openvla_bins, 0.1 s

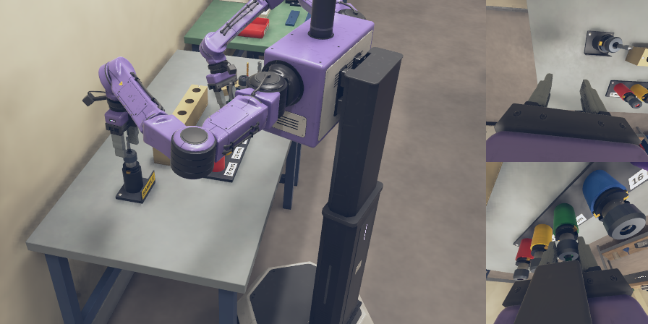R -48 -196 1922, 25 91 34, 71 -41 57, 41. L -309 -43 1479, -2 80 60, 36 -55 75, 55. Base. Camera 1125, 1 -80 -60

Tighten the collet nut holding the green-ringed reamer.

128 128 128 128 138 136 3 128 128 128 128 128 128 148 128 128 128
